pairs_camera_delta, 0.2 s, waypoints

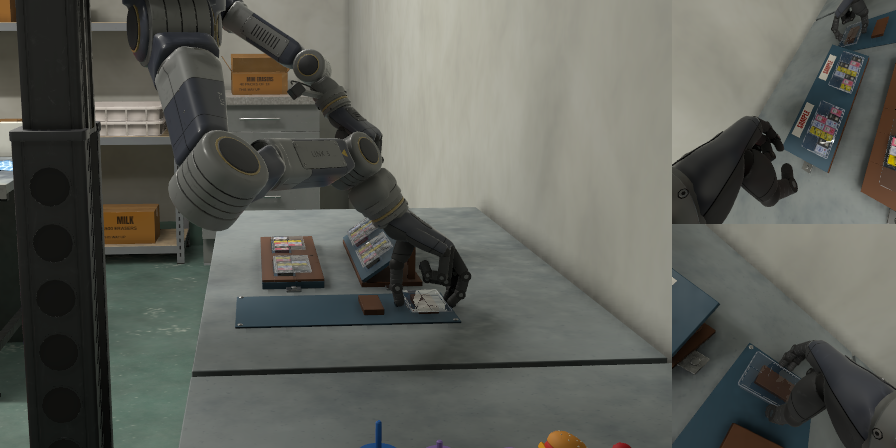R 133 109 1476, 0 98 19, 100 -2 8, 60, tips 15 9 125, 24 82 125, 6 85 125, -10 40 66, -22 39 60. L 42 -90 1919, 0 98 19, -85 -10 51, 10, tips 18 -29 107, 17 -65 108, 7 -43 74, -10 -40 66, -22 -39 59. Base. Camera 407, 0 -98 -19

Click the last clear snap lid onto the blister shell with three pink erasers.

R: position x=+0 y=-1 z=+0 rotation rx=+0.0 ry=+0.0 rz=+0.1 grip=-16 thumb thumb_x=+0 thumb_y=+5 thumb_z=+0 index index_x=-1 index_y=-3 index_z=+0 middle middle_x=+0 middle_y=-3 middle_z=+0 ring ring_x=+0 ring_y=+0 ring_z=-3 little little_x=+1 little_y=+0 little_z=-2 | L: position x=+0 y=+0 z=+0 thumb thumb_x=+0 thumb_y=+0 thumb_z=+0 index index_x=+0 index_y=+0 index_z=+0 middle middle_x=+0 middle_y=+0 middle_z=+0 ring ring_x=+0 ring_y=+0 ring_z=-1 little little_x=+0 little_y=+1 little_z=+0
